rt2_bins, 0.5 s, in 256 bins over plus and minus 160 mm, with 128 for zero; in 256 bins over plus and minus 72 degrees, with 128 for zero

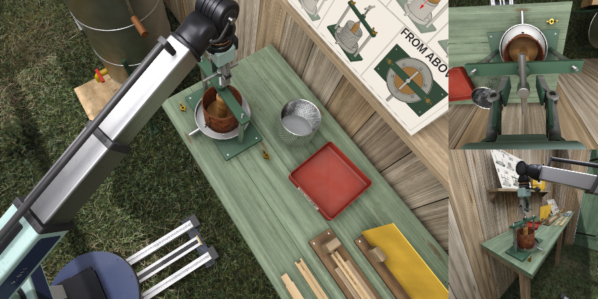R 857 226 274, 0 0 -100, -1 100 0, 44. Base. Camera 617 -218 1003, 17 32 -93, 86 -52 -2

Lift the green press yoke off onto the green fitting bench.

0 128 128 128 128 128 128 231 128 128 128
